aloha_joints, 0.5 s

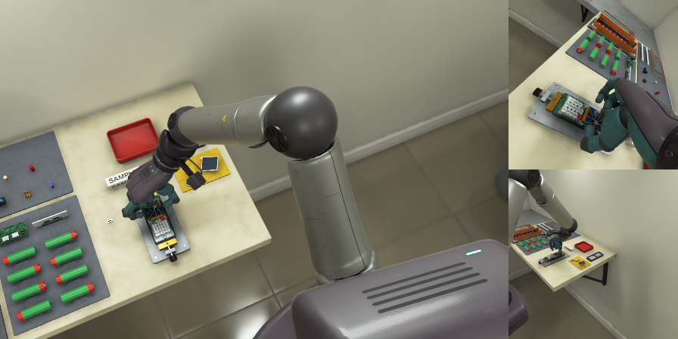R joints 3 37 11 99 -137 -49 78, 491 163 37, -14 3 -99, 18 98 0, 27, tips 16 17 106, 16 76 108, 6 43 74, -10 40 66, -22 39 59. Torso joints 648. Base. Camera -17 304 1089, 39 -31 -87, -58 -81 3
[0.046, 0.652, 0.185, 1.731, -2.383, -0.851, 1.362, 0.28, 0.016, 0.017, 0.106, 0.016, 0.076, 0.108, 0.006, 0.043, 0.074, -0.010, 0.040, 0.066, -0.022, 0.039, 0.059, 0.648, 0.000, 0.000, 0.000]

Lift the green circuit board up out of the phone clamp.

[0.069, 0.674, 0.219, 1.774, -2.366, -0.785, 1.312, 0.28, 0.016, 0.018, 0.106, 0.016, 0.076, 0.108, 0.007, 0.043, 0.074, -0.010, 0.040, 0.066, -0.022, 0.039, 0.059, 0.647, 0.000, 0.000, 0.000]
